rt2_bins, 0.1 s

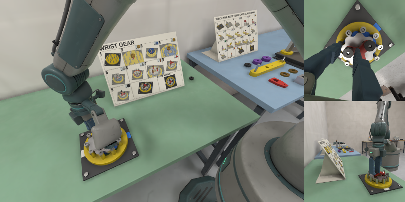R 527 346 78, 0 0 -100, -99 -16 0, 36. Camera 175 368 499, 57 -45 -69, -65 -76 -4

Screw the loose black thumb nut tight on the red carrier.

0 129 125 128 128 128 173 152
